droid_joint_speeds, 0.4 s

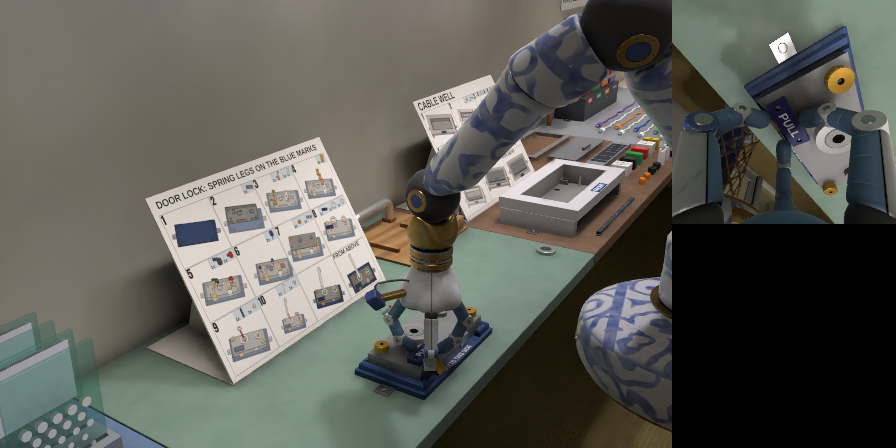R joints -62 42 -47 120 50 40 50, 422 156 857, 0 0 -100, 36 -93 0, 35, tips 0 -25 132, 23 13 132, -22 12 132. Torso joints 548. Base. Camera 136 1042 1426, 41 -84 -36, -90 -43 -2

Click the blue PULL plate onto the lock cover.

[-0.04, -0.05, -0.05, 0.00, -0.07, 0.04, 0.05, 0.75, 0.000, 0.000, 0.000, 0.000, 0.000, 0.000, 0.000, 0.000, 0.000, 0.000, 0.000, 0.000, 0.000]
